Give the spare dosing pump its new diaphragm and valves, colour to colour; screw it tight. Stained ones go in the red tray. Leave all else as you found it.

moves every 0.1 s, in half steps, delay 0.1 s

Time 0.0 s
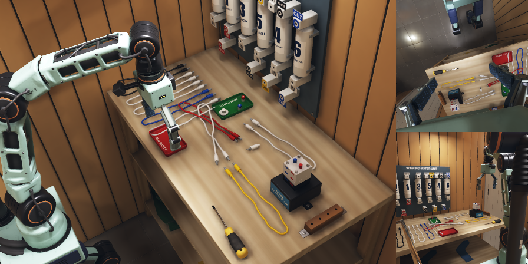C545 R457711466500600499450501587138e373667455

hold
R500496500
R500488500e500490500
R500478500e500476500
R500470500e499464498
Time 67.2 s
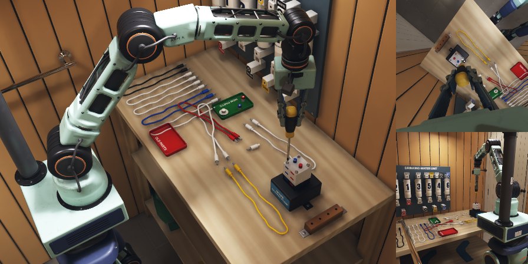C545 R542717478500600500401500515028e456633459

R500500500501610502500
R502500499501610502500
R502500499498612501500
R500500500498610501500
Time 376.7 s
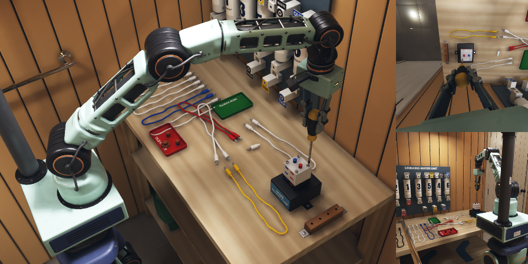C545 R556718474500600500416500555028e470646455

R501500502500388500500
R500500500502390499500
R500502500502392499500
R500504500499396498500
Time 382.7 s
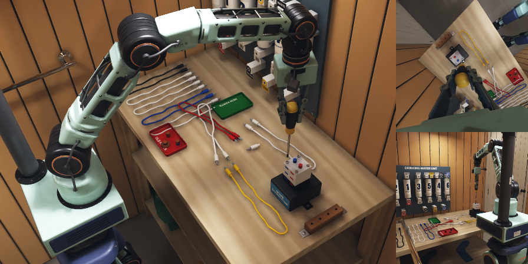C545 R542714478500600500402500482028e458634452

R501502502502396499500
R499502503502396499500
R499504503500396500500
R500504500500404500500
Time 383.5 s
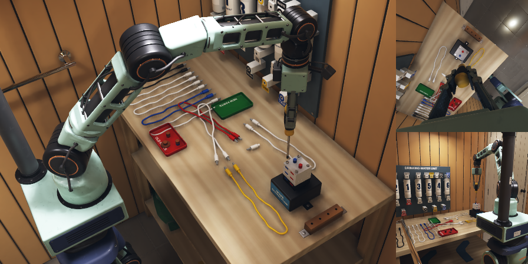C545 R542716478500600500486500401028e460635445

R499506498
R499514498
R500522500
R500522500500508500500
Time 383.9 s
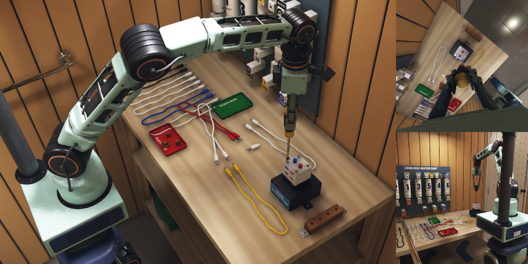C545 R542718478500600500486500401028e460635445

R500512500500546500500
R500508500500586500500
R500508500500606500500
R501508502500610500500
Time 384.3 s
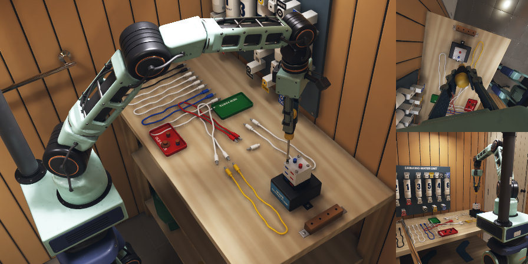C545 R542719478500600501437501422028e460635448

R501508502500610500500
R501508502498610501500
R501508502500610500500
R501508502500612500500
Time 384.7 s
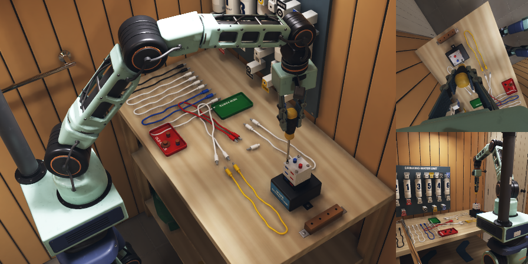C545 R542719478500600500400500494028e458634452

R501508502500610500500
R502508504500610500500
R501508502500612500500
R501508502500608500500
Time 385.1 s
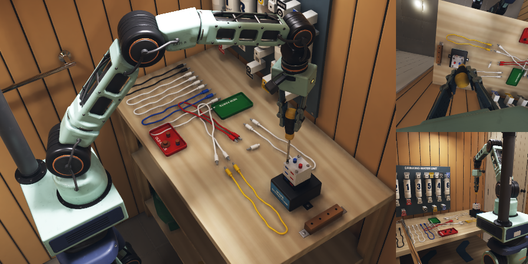C545 R541719478500600500428500569028e457634457

R501508502502612499500
R502508504500610500500
R502508504500610500500
R502508504500610500500
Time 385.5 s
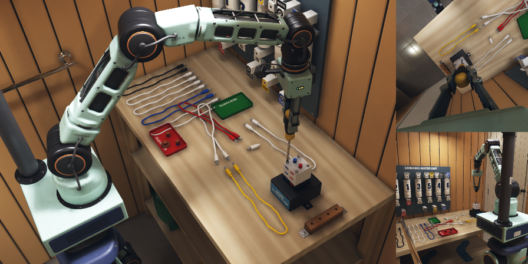C545 R541720478500600499502501600028e457634461

R501508502502610499500
R501508502502610499500
R502508504502612499500
R502508504500612500500
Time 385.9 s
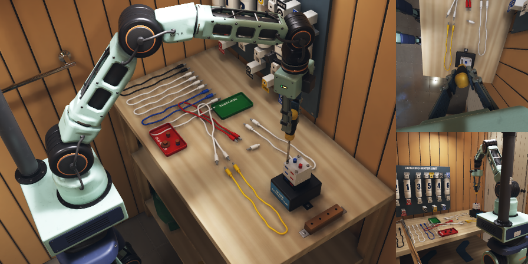C545 R541720477500600500575500566028e456634465

R502508504500610500500
R502508504500612500500
R502508504500612500500
R502508504500610500500
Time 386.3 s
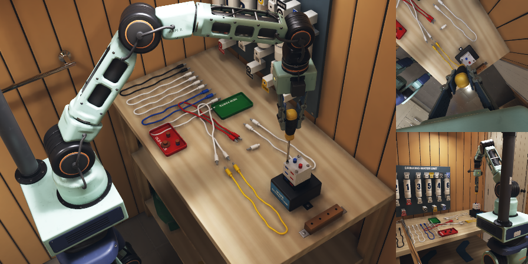C545 R541720477499600500600501500028e455635469

R502508504500610500500
R502508504500604500500
R502508504499564498500
R501508502499526498500
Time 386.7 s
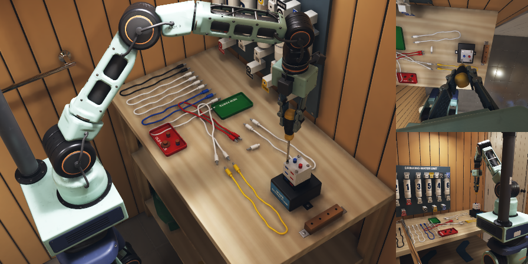C545 R541720478500600500571500429028e455637474

hold
R503508501502500499500
hold
hold
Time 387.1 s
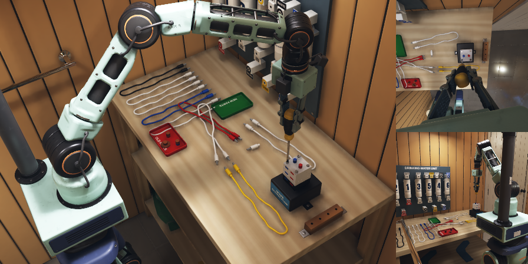C545 R541720477500600500569500428028e455637474

R502496504
R501484502499492498500
R501484502501454497500
R498492501502412499500
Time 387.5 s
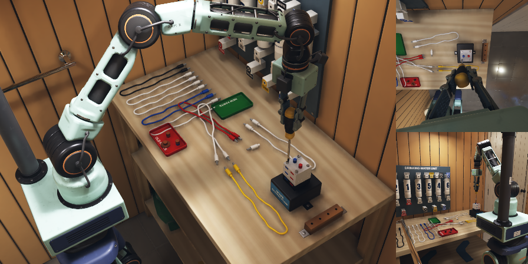C545 R542717478501600500579500439028e454636473

R499498498500392500500
R502500499500390500500
R500500500500392500500
R499498498500390500500
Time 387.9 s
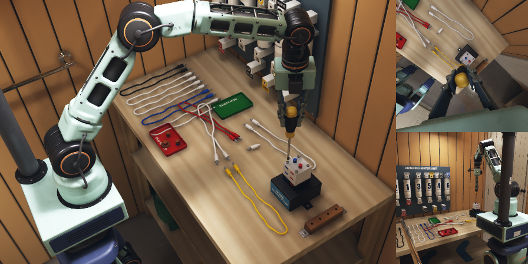C545 R542717478500600500599500516028e455634468

R499498498500390500500
R500500500502390499500
R502500499502390499500
R501500497500390500500
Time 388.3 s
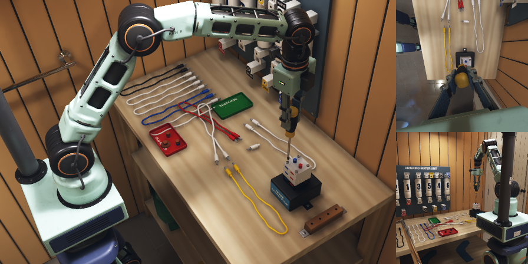C545 R542717477500600500554500584028e455634464

R500500500500390500500
R500500500500392500500
R500498500499390498500
R500498500502388499500
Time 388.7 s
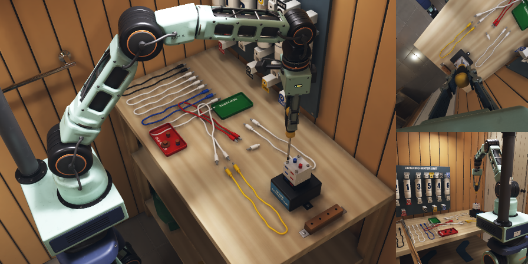C545 R542717477500600500474500596028e456633459

R500500500500390500500
R500502500500390500500
R499502503500390500500
R498500501500390500500
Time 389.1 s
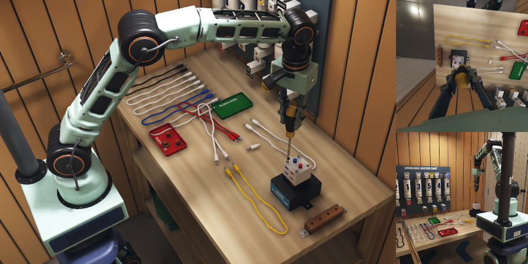C545 R542717478500600500416500554028e457633456

R500498500500390500500
R500500500500390500500
R500500500502390499500
R498500501502398499500
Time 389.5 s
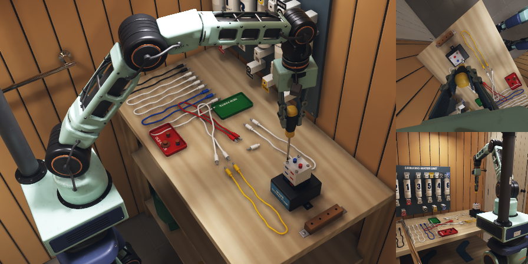C545 R542718478500600500404500474028e458634452

R500500500500438500500
R501500502500478500500
hold
hold
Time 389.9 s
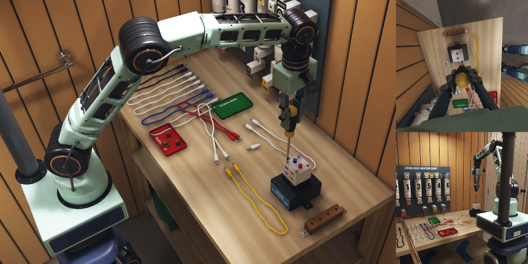C545 R542718478500600500421500439028e459634450

R499502498
R499506498
R499512498
R500516500499506498500
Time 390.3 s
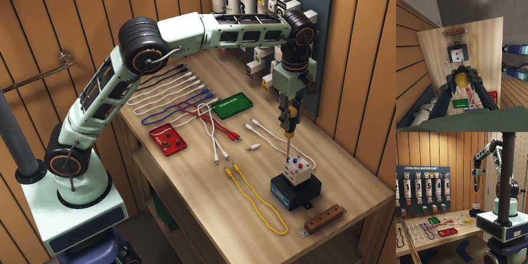C545 R542719478500600500420500439028e459634450

R500510500500546500500
R500506500500588500500
R501506502500608500500
R501506502498612501500
